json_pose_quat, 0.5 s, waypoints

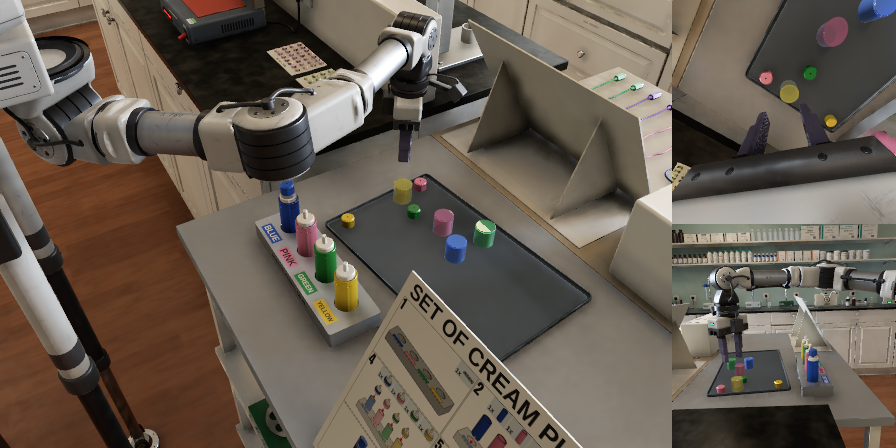R 785 -114 981, -2 1 -100, -58 -81 1, 43. Base. Camera 226 -892 1654, 34 66 -67, 87 -49 -3
{"arm": {"position": [0.785, -0.114, 0.981], "rotation": [0.000, -0.952, 0.306, 0.009], "gripper": 0.043}, "base": [0.000, 0.000, 0.000]}

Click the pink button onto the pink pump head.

{"arm": {"position": [0.830, -0.115, 0.927], "rotation": [0.000, -0.954, 0.301, 0.003]}, "base": [0.000, 0.001, 0.000]}
